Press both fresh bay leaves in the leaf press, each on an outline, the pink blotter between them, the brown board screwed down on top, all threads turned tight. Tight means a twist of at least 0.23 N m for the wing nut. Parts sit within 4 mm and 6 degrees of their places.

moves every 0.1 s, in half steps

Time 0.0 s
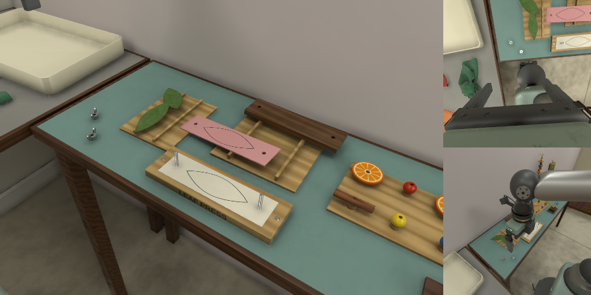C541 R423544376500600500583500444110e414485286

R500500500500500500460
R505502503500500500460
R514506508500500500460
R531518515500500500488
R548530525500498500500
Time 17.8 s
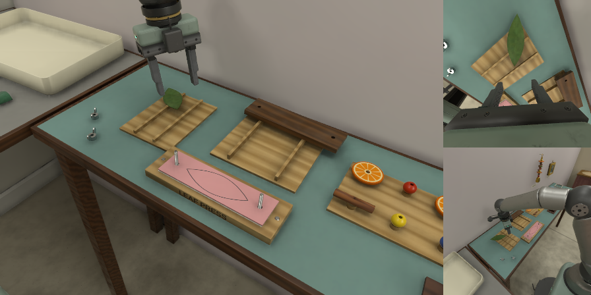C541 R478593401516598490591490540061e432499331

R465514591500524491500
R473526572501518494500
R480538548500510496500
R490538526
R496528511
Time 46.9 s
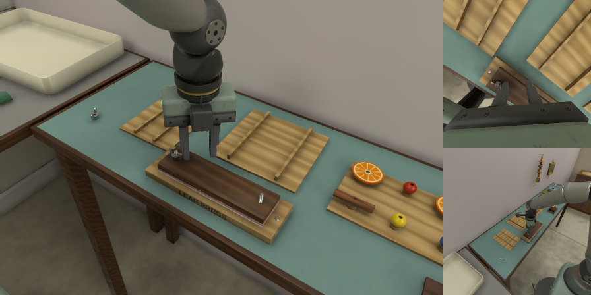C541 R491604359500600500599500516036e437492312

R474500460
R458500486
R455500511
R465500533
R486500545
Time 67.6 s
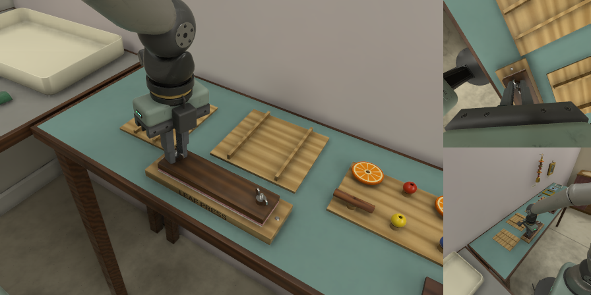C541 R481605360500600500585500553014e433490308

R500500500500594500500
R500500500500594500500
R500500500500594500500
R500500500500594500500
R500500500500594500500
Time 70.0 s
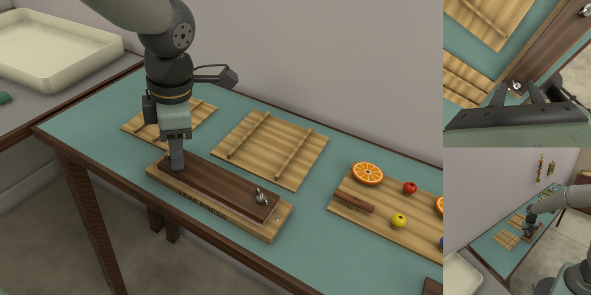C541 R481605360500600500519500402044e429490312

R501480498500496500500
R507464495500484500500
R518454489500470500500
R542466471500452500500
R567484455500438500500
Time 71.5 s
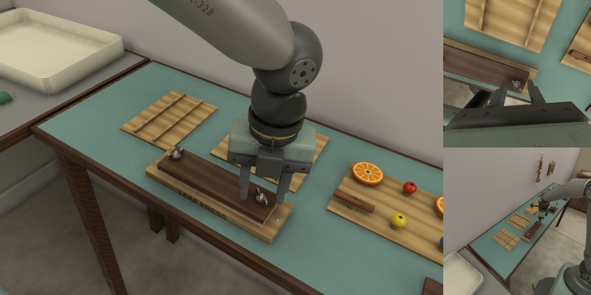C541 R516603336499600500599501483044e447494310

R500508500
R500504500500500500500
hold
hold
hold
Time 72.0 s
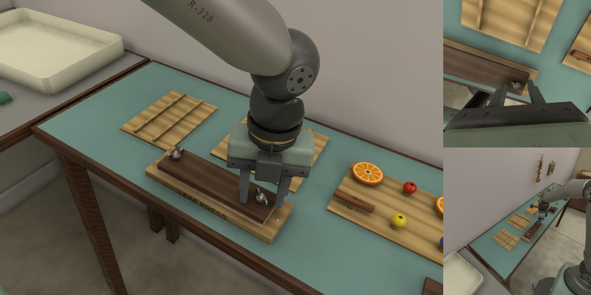C541 R517605336500600500599500484044e447495310

R499500502500500500460
R499500502500500500460
R500500500500500500475
hold
R500500500500522500500
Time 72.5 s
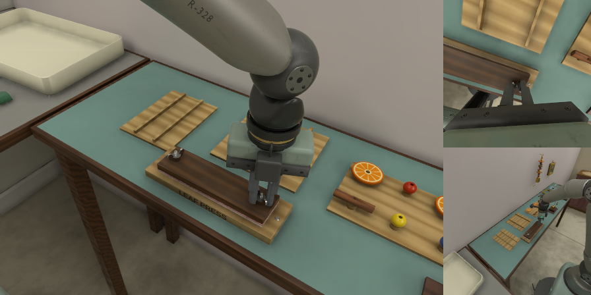C541 R516605337500600500598500482014e447495310

R500500500500560500500
R500500500500586500500
R500500500500596500500
R500500500500598500500
R500498500500596500500
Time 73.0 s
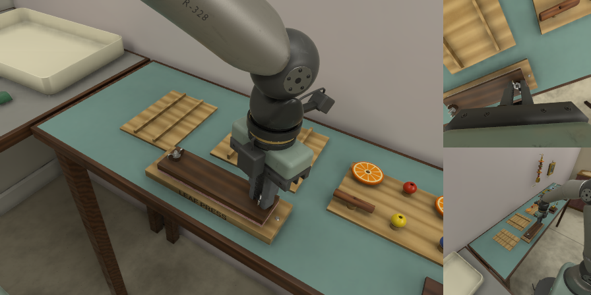C541 R516605337500600500555500416014e445495314

R500498500500596500500
R500498500500598500500
R500498500500598500500e488506525
R500498500500598500500
R500498500500598500500
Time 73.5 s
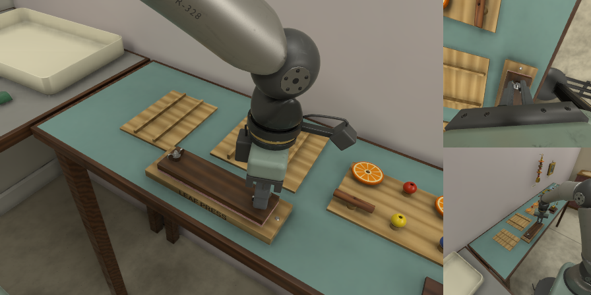C541 R516605337500600500470500405014e443497320

R500498500500598500500
R500498500500588500500
R500498500498568499500
R500498500498548499500
R500498500501530498500
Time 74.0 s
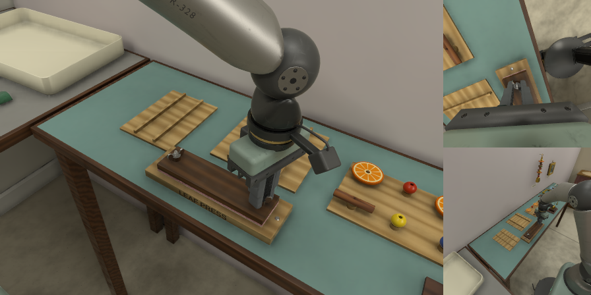C541 R516605337500600500421500439014e441498325

R500498500501522498500
R500498500500520500500
R500498500500518500500
R500498500500518500500
R500498500500526500500
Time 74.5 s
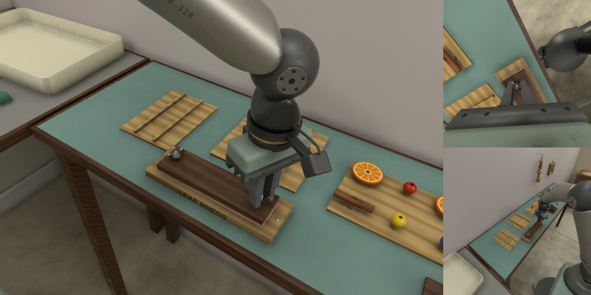C541 R516605337500600500413500451014e440498325

R500498500500538500500
R500498500500536500500
hold
R500498500500510500500
hold
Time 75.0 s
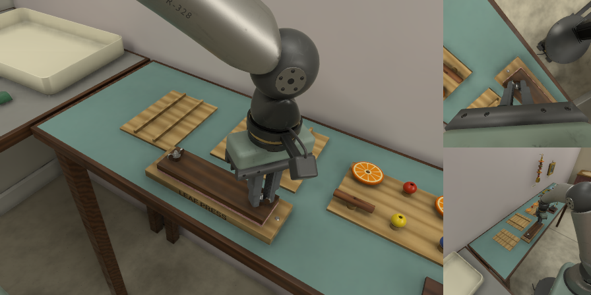C541 R516605337500600500406500467014e440499327

hold
hold
hold
R500500500500502500530
hold
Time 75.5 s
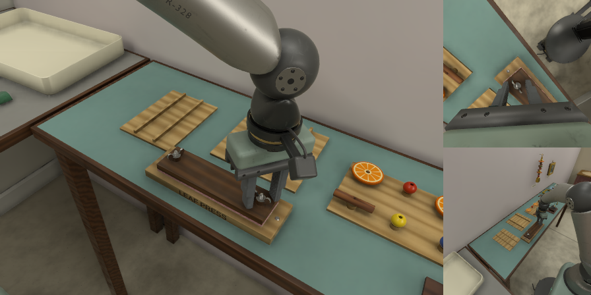C541 R516605337500600500405500467044e440499327

hold
R500500500500502500500
R500496500
R500488500
R497478501500492500500
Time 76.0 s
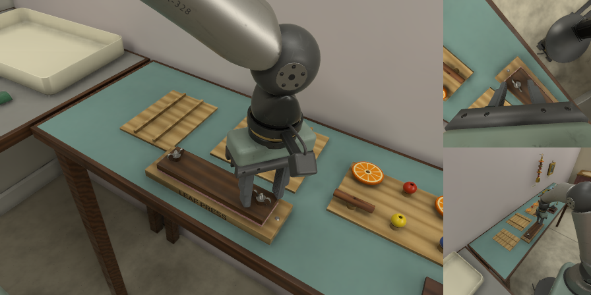C541 R516603337500600500405500468044e439499327

R493462505500476500500
R479454513500458500500
R452468533500436500500
R430486548500418500500
R420496554500412500500
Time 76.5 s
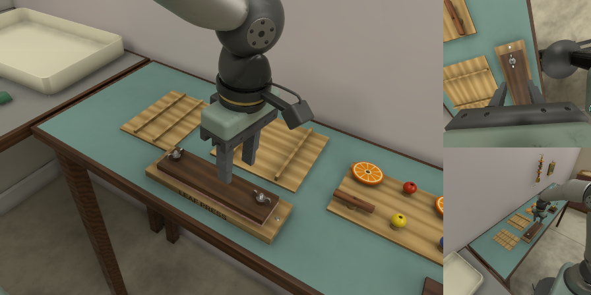C541 R505595345501600500437501422044e432493317

R420500554499410502500
R419500555499410502500
R421502552500414500500
R428510547500420500500
R445524538499434502500
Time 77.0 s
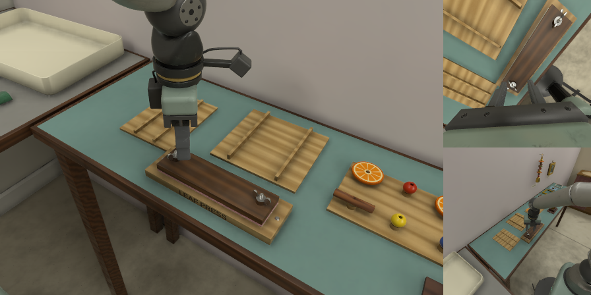C541 R484597359500600500513500401044e425489310

R470536520499458502500
R490540506502478501500e501508526
R500530500502490501500
R500518500500498500500
hold
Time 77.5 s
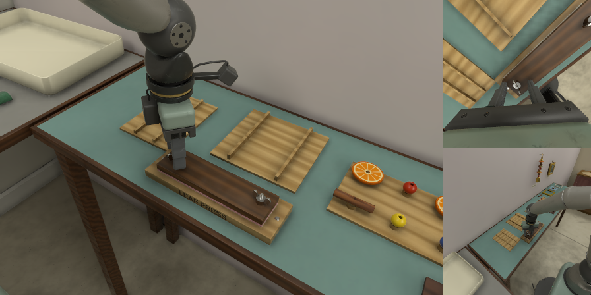C541 R481605360500600500529500404044e425491315

R500502500
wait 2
R500500500500500500460
R500500500500500500460
R500500500500500500468
hold
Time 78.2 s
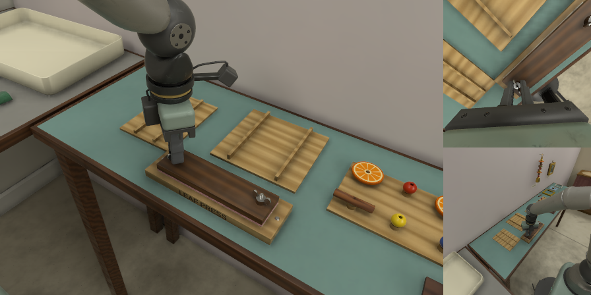C541 R481605360500600500529500404014e425491316

hold
R500500500500524500500
R500500500500558500500
R500500500500578500500
R500500500500584500500
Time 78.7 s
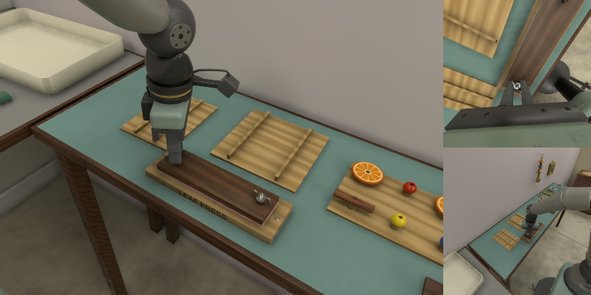C541 R481605360500600500488500401014e424491317

R500500500500570500500
R500500500500548500500
R500500500500536500500
R500500500500534500500
R500500500500534500500
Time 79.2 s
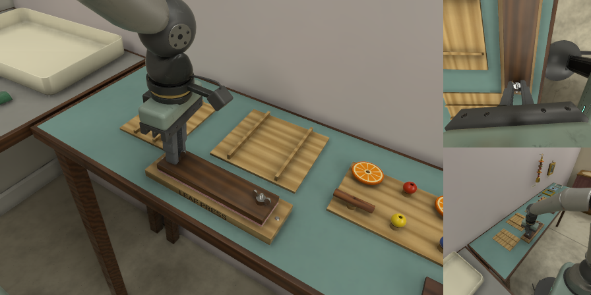C541 R481605360500600500452500412014e423491318

R500500500500532500500
R500500500500530500500
R500500500500526500500
R500500500500524500500
R500500500500524500500
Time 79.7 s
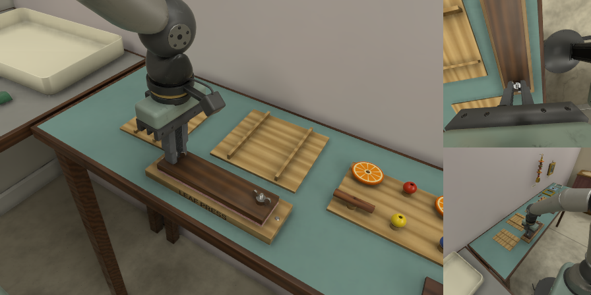C541 R481605360500600500437500423015e422492319

R500500500500524500500
R500500500500524500500
R500500500500524500500
R500500500500524500500
R500500500500524500500
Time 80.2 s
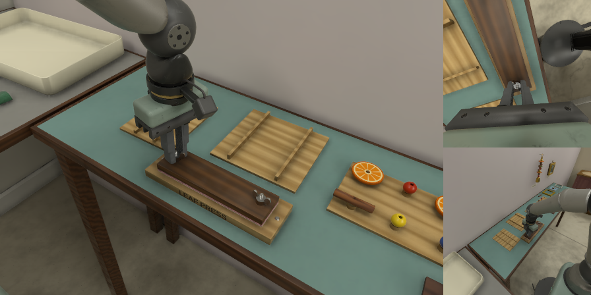C541 R481605360500600500425500434015e422492319

R500500500500522500500
R500500500500522500500
R500500500500524500500
R500500500500534500500
R500500500498548499500
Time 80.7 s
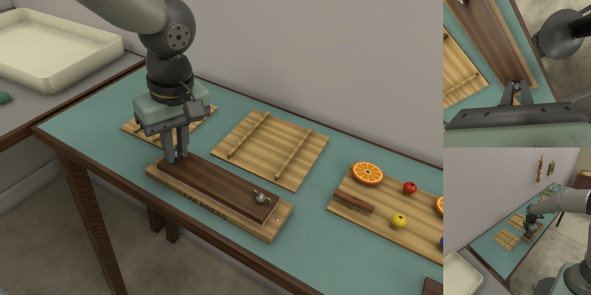C541 R481605360500600500413500450015e421492320

R500500500498554499500
R500500500500496500500
hold
hold
hold
hold
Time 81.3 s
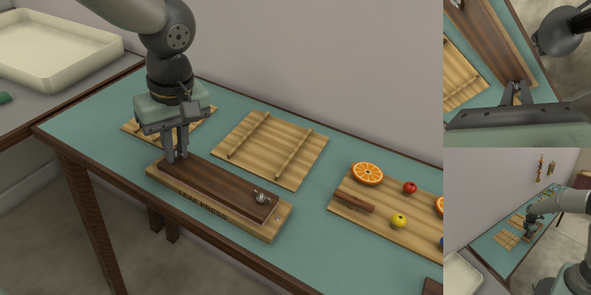C541 R481605360500600500412500452014e420492320

hold
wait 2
R500500500500522500500
R500500500500540500500
R500500500500550500500
R500500500500496500500
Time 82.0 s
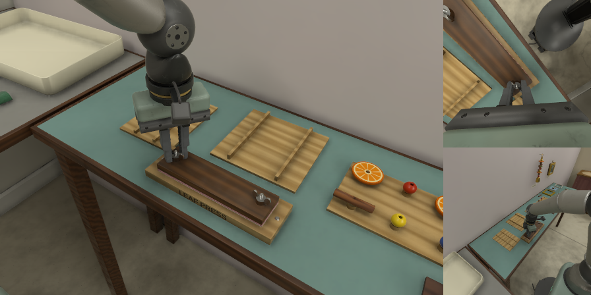C541 R481605360500600500407500464016e420492321

hold
hold
hold
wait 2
R500500500500508500500
hold
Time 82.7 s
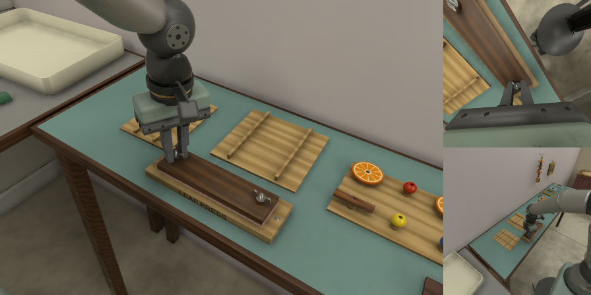C541 R481605360500600500410500456014e420492321

R500500500500508500530
hold
R500498500
R500490500
R501478498
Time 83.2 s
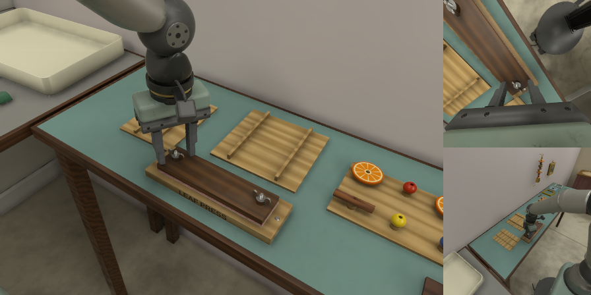C541 R481604360500600500409500458044e420492320

R507462495
R518454487
R543466472
R569484454
R580496446
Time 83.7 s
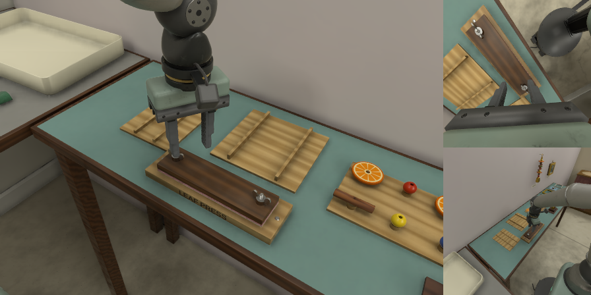C541 R491595354500600500409500459044e422491316

R581500445
R583500446
R579504448
R570512452
R559522460
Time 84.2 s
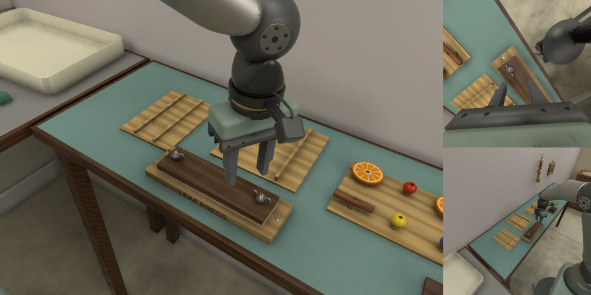C541 R512596340500600500409500459044e434495322

R533534477
R510540494
R500530500
R500518500
R500508500
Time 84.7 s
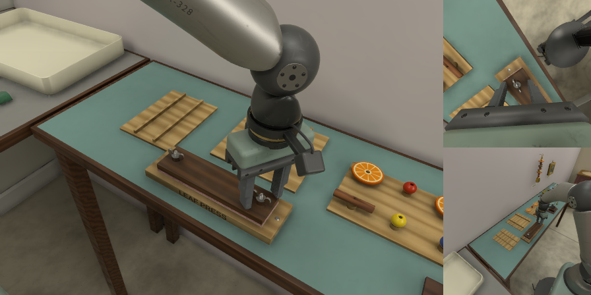C541 R516604337500600500409500459044e440498326

R500504500
hold
hold
R500498500500498500460
R500498500500498500460
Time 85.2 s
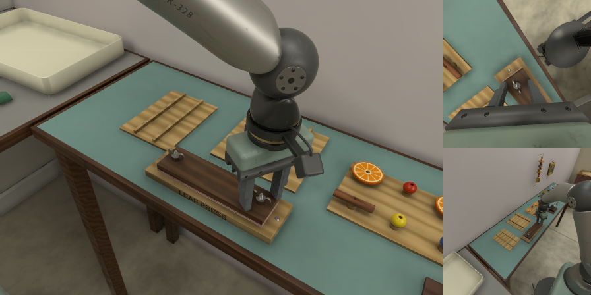C541 R516605337500600500409500458038e440498326

R500500500500500500462
hold
hold
R500500500500514500500
R500500500500534500500
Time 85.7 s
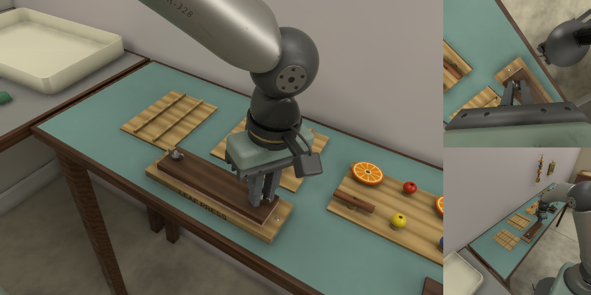C541 R516605337500600500407500463014e440498326

R500500500500550500500
R500500500500556500500e492510523
R500500500500552500500
R500500500500538500500
R500500500500528500500
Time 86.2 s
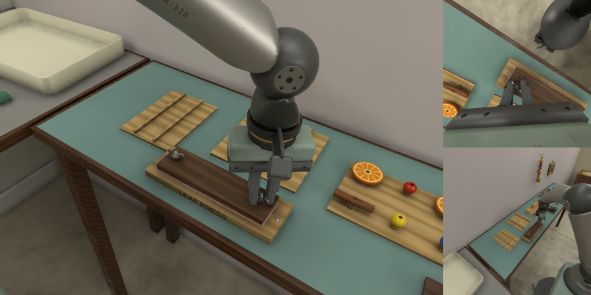C541 R516605337500600500400500498015e439500330

R500500500500524500500
R500500500500524500500
R500500500500524500500
R500500500500524500500
R500500500500524500500
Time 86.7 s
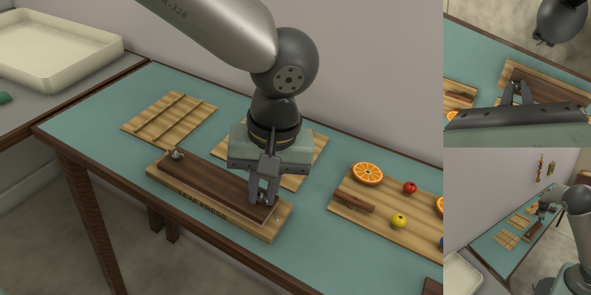C541 R516605337500600500401500511015e438501331

R500500500500498500500
hold
R500500500500502500500
hold
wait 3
R500500500500506500530
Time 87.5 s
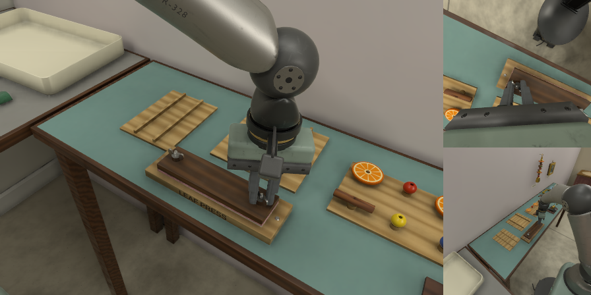C541 R516605337500600500400500507014e438500331

R500498500
R500490500
R500478500
R500458500
R500438500
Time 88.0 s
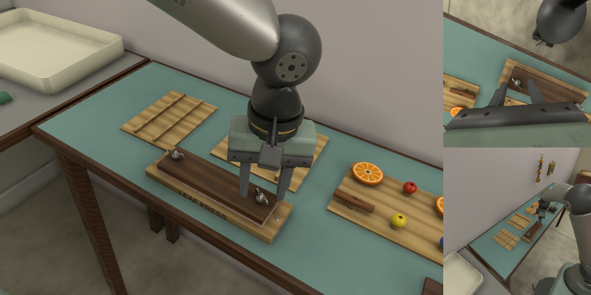C541 R517599337500600500400500510044e436499329

R500424500
R500420500
R500430500
R500444500
R499462502
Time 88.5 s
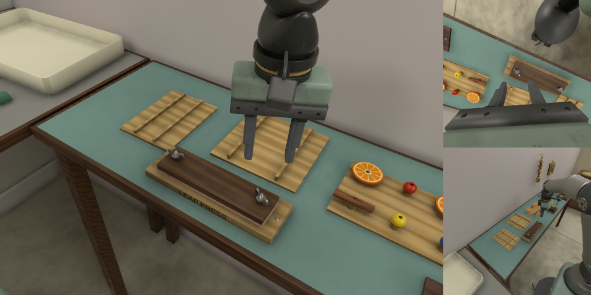C541 R516580337500600500401500510044e431494322

R500478500
R501490498
hold
hold
hold
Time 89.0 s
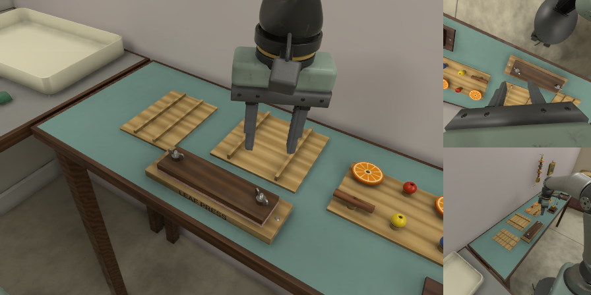C541 R516577336500600500401500510044e431494320

hold
hold
hold
hold
hold
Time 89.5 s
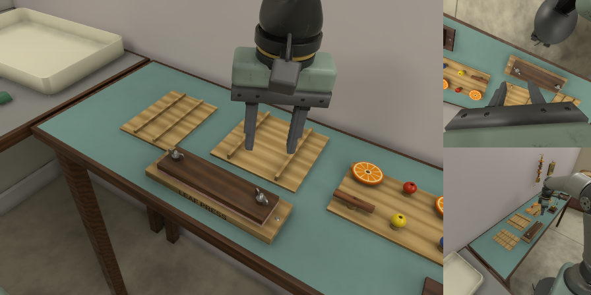C541 R516577336500600500401500510044e431494321

done
